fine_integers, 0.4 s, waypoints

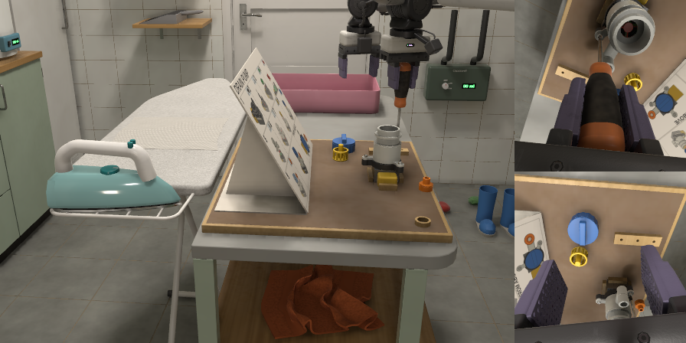R 560 -259 217, 0 0 -100, -52 -85 0, 70. L 364 -179 236, 0 0 -100, 50 86 0, 29. Base. Camera -378 854 523, 72 -59 -38, -64 -77 -1
55981,-25944,21726,-30213,8551,-24,6986,36395,-17919,23558,8160,30329,62,2880,0,0,0

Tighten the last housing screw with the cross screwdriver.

56009,-25940,21742,-30210,8556,-28,6986,36361,-17713,23524,-6239,30801,63,15,-5,2,3
